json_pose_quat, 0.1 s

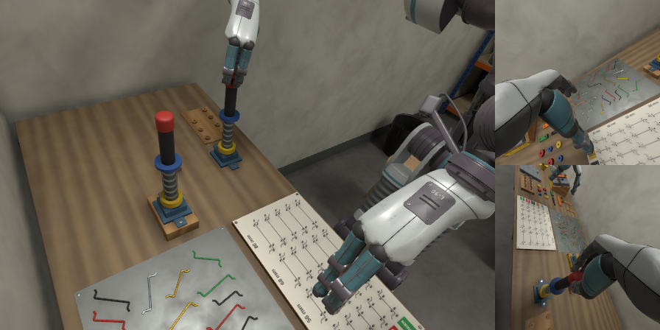R 485 -359 269, 11 -9 -99, 65 76 0, 21, tips 20 36 153, 33 76 154, 9 79 154. L 583 144 255, 0 0 -100, -100 0 0, 119, tips 21 13 152, 30 -130 154, 6 -130 154. Base. Camera 874 216 644, -46 -56 -69, -83 55 11
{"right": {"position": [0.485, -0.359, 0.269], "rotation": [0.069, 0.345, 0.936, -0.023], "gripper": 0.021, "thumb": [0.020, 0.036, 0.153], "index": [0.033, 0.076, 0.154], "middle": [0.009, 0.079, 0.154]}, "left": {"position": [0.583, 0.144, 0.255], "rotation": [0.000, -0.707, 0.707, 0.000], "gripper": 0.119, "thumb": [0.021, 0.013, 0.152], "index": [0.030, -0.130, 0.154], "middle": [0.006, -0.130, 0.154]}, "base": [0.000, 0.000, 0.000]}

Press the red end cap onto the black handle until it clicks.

{"right": {"position": [0.485, -0.360, 0.265], "rotation": [0.067, 0.345, 0.936, -0.024], "gripper": 0.006, "thumb": [0.023, 0.065, 0.143], "index": [0.031, 0.063, 0.149], "middle": [0.008, 0.065, 0.148]}, "left": {"position": [0.584, 0.143, 0.256]}}
